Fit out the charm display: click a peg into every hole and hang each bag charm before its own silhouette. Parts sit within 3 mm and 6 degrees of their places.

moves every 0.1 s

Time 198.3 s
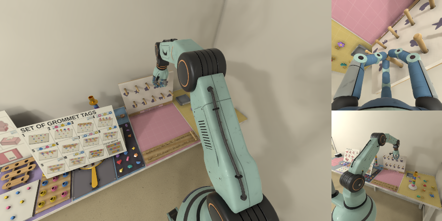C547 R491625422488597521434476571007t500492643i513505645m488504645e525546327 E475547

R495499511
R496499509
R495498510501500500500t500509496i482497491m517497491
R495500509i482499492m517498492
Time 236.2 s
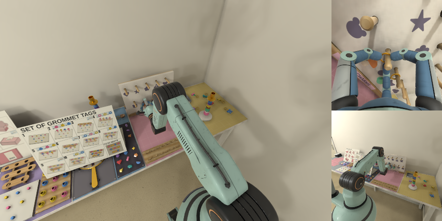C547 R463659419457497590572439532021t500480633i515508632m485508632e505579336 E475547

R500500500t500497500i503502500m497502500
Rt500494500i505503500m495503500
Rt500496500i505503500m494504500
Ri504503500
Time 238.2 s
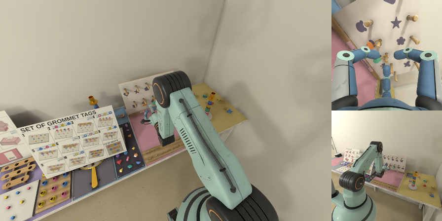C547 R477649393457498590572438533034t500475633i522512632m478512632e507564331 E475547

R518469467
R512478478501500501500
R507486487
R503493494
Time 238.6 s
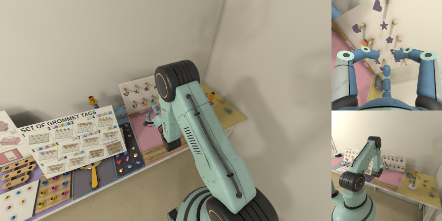C547 R482639382457497590572439533034t500475633i522512632m478512632e509554326 E475547

R501497499501500500500
hold
hold
hold
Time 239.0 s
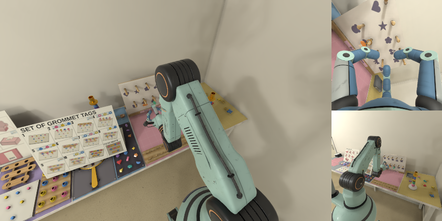C547 R482638382457497590572438532034t500475633i522512632m478512632e510553326 E475547

B501498500
B503494500
B505489500
B506484500
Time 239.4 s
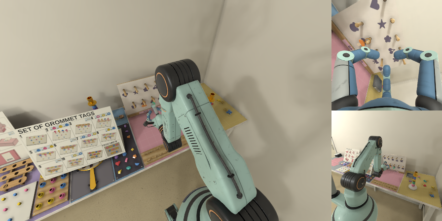C547 R483638382457497590572438532034t500475633i522512632m478512632e509553325 E475547

B508480501
B510476501
B511473500
B512470500
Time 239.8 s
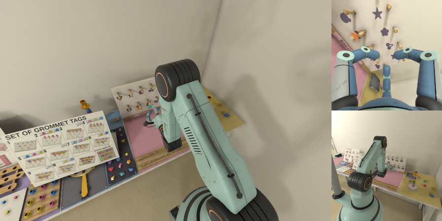C547 R482638382457497590572438532034t500475633i522512632m478512632e509553325 E475547

B513468501
B514466501
B514464500
B514463500
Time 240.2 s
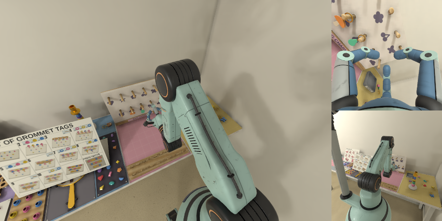C547 R483638382457497590572438532034t500475633i522512632m478512632e508553324 E475547

B515462501
B515463501
B515464501
B514466500
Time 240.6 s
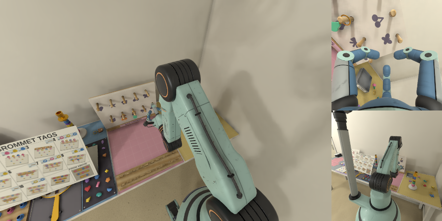C547 R482638381457497590572438532034t500475633i522512632m478512632e508553324 E475547

B513468500
B512470501
B511472501
B510476500
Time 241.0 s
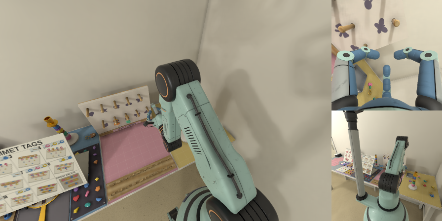C547 R482638381457497590572438532034t500475633i522512632m478512632e508554325 E475547

B508480500
R499500499 B506484500
B504488500
B503492500
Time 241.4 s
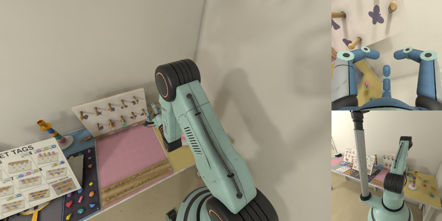C547 R482638381457497590572438532034t500475633i522512632m478512632e509554326 E475547

hold
hold
R499500499
hold
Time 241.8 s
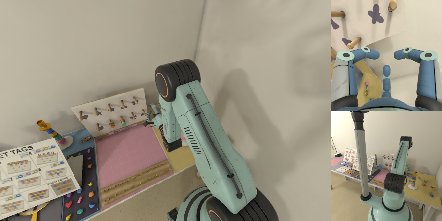C547 R483638382457497590572438532034t500475633i522512632m478512632e510554326 E475547

hold
hold
hold
R506498502497501498500
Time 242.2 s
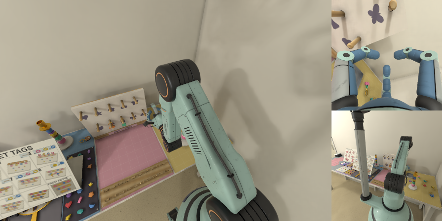C547 R483638382457497590572438532034t500475633i522512632m478512632e510554326 E475547

R513496506493503495500
R522494511488505492500
R529493515484507489500
R533492515482508488500
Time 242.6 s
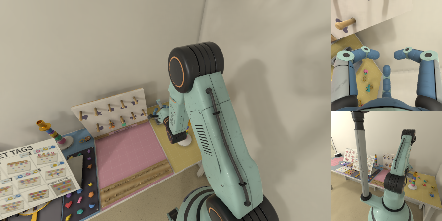C547 R493636387466520592566436538034t500475633i522512632m478512632e519540319 E475547

R535492514482508489500
R535493513482507489500
R536496513481506489500
R539499511480505489500
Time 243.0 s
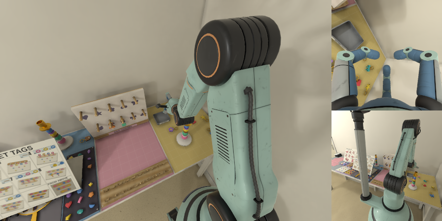C547 R507634392478545587561437548034t500475633i522512632m478512632e531526306 E475547

R543502510479505489500
R547508507479505489500
R553515504477504489500
R554522500477503490500
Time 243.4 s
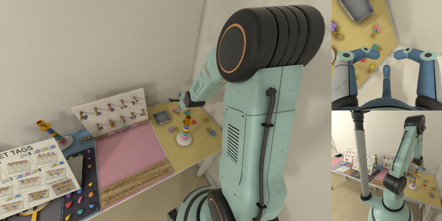C547 R531640395494575566554447565034t500475633i522512632m478512632e539522302 E475547

R553527496478502491500
R552530491479500492500
R552532487480498493500
R551533485481497495500
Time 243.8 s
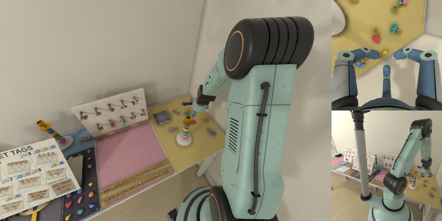C547 R553653390503591540548463580034t500475633i522512632m478512632e546527310 E475547

R549535484481496496500
R546537483481495498500
R542539483482495499500
R535538485484494500500
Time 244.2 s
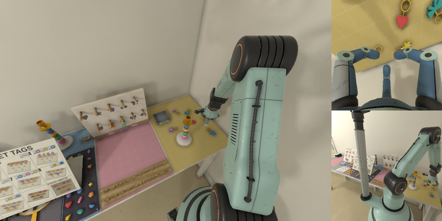C547 R573670382503599514541486590034t500475633i522512632m478512632e556537322 E475547

R527536488485494501500
R516528493489495502500
R507519497494496502500
R502508499497498501500
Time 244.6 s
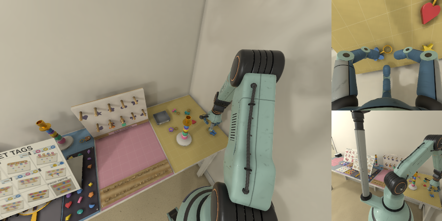C547 R579681379499600500534500594034t500475633i522512632m478512632e563548330 E475547

R501502500
R500500500
hold
R500501500
R500506501500498500500
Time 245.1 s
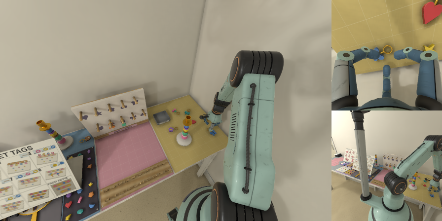C547 R579681379500600500534500594034t500475633i522512632m478512632e563548331 E475547

R500512503500497500500
R501519503500497500500
R501523503501497500500
R501520502
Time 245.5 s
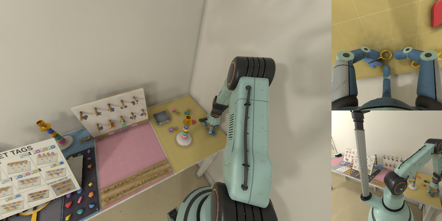C547 R579690380500600500530500595034t500475633i522512632m478512632e564554334 E475547

R500514500500499500500
R500507500
hold
hold
Rt500506499i496498500m504498500
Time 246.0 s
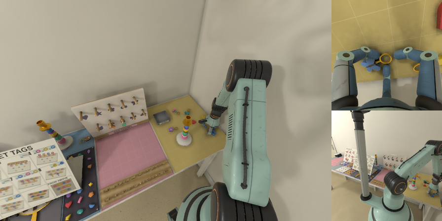C547 R579692381500600500529500596034t500475633i522512632m478512632e565557336 E475547

hold
Rt500505500i496498500
Rt500503500i496498500m504498500
Rt500499500i498499499m502499499
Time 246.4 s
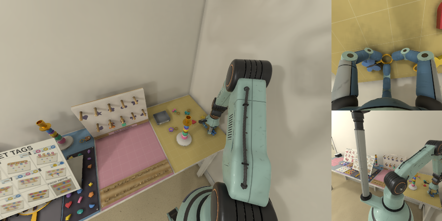C547 R579692381500600500529500596023t500481632i517510632m483510632e565557336 E475547

Rt500502498i495497497m505497497
Rt500503498i495497497m505497497
hold
hold
hold
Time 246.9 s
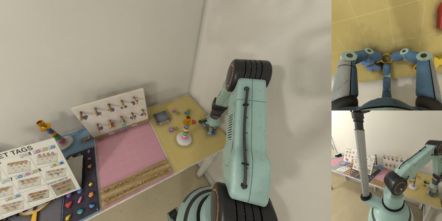C547 R579692381500600500529500596021t500481632i516509632m484509631e565557336 E475547

hold
hold
R500500499
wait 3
R501494500
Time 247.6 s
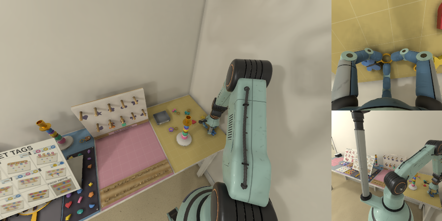C547 R579692380500600500529500596021t500481632i516509632m484509632e565557336 E475547

R501486500
R500475500501501499500
R498466501502502499500
R492458501507506499500
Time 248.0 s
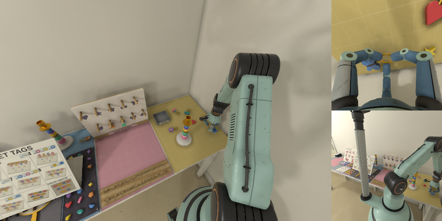C547 R579682381500600502531498595021t500481632i516509632m484509632e563549331 E475547

R485452503512511499500
R478448505515513499500
R472449507516512500500
R466450509517511501500
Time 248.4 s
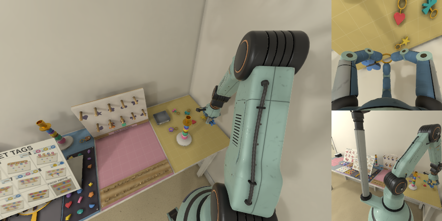C547 R572663383503598520545481588021t500481632i516509632m484509632e555532316 E475547

R463452509518511503500
R460455508519510505500
R461459507519509506500
R471472505514506505500
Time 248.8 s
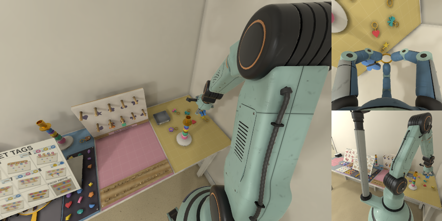C547 R554640387503587548561460568021t500481632i516509632m484509632e546520299 E475547

R481485502509502503500
R485491501506501502500
R487491501506501502500
R486492500506501503500
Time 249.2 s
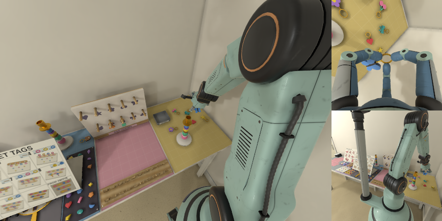C547 R547634388502581558564454561021t500481632i516509632m484509632e544518294 E475547

R486492500506501503500
R486491500506500503500
R483490499507500504500
R467489493513500506500
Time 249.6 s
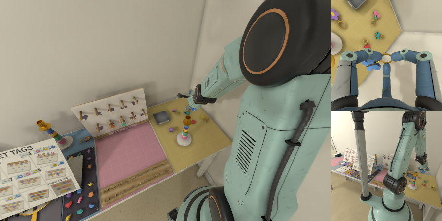C547 R540630388499575566567452556021t500481632i516509632m484509632e543517291 E475547

R450487487519498507500
R442489483520496508500
R441494482518494509500i496497498m505499498
R442498484515493509500
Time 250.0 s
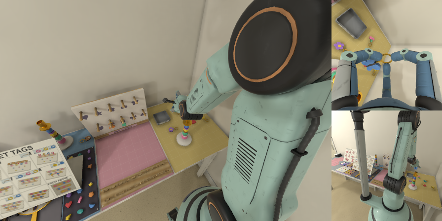C547 R517625382488554583571446545021t500481632i516509632m484509632e537516288 E475547

R442500486514492509500
R441502487513491509500
R439503489513490509500
R439504491513490510500
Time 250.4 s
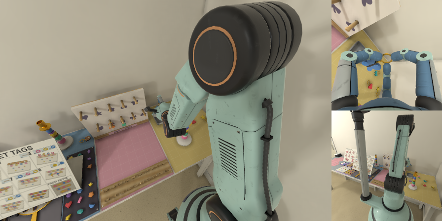C547 R490625376472534590573447543021t500481632i516509632m484510632e524522295 E475547

R441505493514491510500
R447505495515493510500
R455504497515494510500
R470503500513496509500
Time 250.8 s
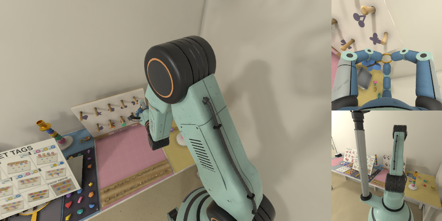C547 R467626373459510591576449540021t500481632i516509632m484510632e507535305 E475547

R484502503509498507500
R494501502505500503500
R499500501502500501500
hold
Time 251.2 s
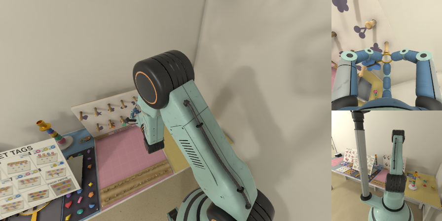C547 R462626374458499591579450536021t500481632i516509632m484510632e501541308 E475547

hold
R498501505502500497500
R496501509503500495500
R494500513504499495500
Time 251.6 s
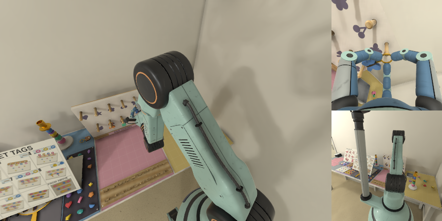C547 R462626375458499591577448535021t500481632i516509632m484510632e501542309 E475547

R493500515504499495500
R493501516
R494501515
R495501512
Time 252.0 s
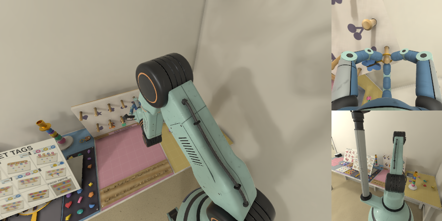C547 R459626382457497590574442534021t500481632i516509632m484510632e501544312 E475547

R495502510
R496501508
R497502507500500499500t500502499i496498497m503498498
R498501504t500501499i499499499m501499499
